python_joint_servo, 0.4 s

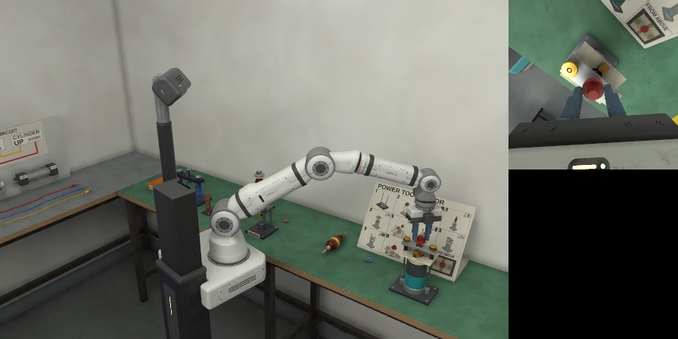R joints 46 52 53 0 75 79, 552 -503 1035, -1 0 -100, 83 -56 0, 34. Torso joints 528. Base. Camera -795 -1213 1899, 59 71 -38, 77 -64 -3
arm.servo_j([0.794, 0.900, 0.931, -0.006, 1.311, 1.375])
arm.gripper.move(0.034)
torso.move(0.528)
base.move(0.000, 0.000, 0.000)

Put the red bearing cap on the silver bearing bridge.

arm.servo_j([0.795, 0.900, 0.958, -0.004, 1.277, 1.374])
arm.gripper.move(0.000)
